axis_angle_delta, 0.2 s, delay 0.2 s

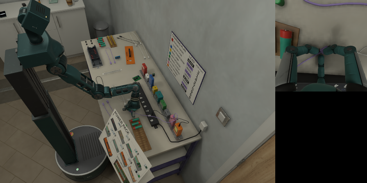R 482 -141 2, -13 11 -99, 23 97 8, 15, tips 0 -16 137, 13 8 135, -14 8 137. Base. Camera 204 -963 1298, 23 59 -77, 94 -35 1

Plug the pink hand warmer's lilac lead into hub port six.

position: 0.0 0.0 -1.0; rotation: -0.33 -0.28 0.90 0.1; gripper: 1.7; thumb: 0.0 0.0 0.0; index: 0.2 0.1 0.2; middle: 0.0 0.0 0.0
base: 0.0 0.0 0.0
